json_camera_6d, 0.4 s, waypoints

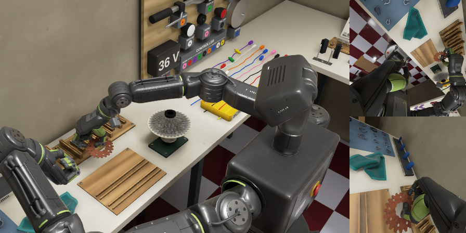R -276 100 1359, -5 78 63, -99 5 -13, 12, tips 18 27 108, 18 63 108, 6 44 65, -10 42 58, -22 41 52. L -240 96 1041, 64 -28 72, 10 -90 -43, 0, tips 32 -78 94, 29 -110 121, 5 -40 64, -10 -37 59, -22 -38 55. Base. Camera 1067, 5 -77 -63
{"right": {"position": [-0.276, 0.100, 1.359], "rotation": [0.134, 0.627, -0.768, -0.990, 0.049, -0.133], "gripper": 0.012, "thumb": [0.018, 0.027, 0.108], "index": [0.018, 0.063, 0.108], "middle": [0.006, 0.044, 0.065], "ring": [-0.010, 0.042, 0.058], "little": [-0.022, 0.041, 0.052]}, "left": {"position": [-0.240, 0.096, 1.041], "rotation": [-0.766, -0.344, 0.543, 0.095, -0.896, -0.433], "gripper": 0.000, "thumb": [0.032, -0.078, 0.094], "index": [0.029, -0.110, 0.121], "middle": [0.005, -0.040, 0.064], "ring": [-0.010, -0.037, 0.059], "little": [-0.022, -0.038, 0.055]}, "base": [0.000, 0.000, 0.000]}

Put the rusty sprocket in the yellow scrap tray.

{"right": {"position": [-0.221, 0.028, 1.358], "rotation": [-0.031, 0.627, -0.778, -0.998, -0.057, -0.006], "gripper": 0.000, "thumb": [0.017, 0.030, 0.105], "index": [0.019, 0.058, 0.106], "middle": [0.006, 0.044, 0.068], "ring": [-0.010, 0.041, 0.061], "little": [-0.021, 0.040, 0.056]}, "left": {"position": [-0.240, 0.095, 1.041], "rotation": [-0.766, -0.343, 0.543, 0.096, -0.897, -0.432], "gripper": 0.000, "thumb": [0.032, -0.078, 0.094], "index": [0.029, -0.109, 0.122], "middle": [0.005, -0.040, 0.064], "ring": [-0.010, -0.038, 0.059], "little": [-0.022, -0.037, 0.055]}, "base": [0.000, 0.000, 0.000]}
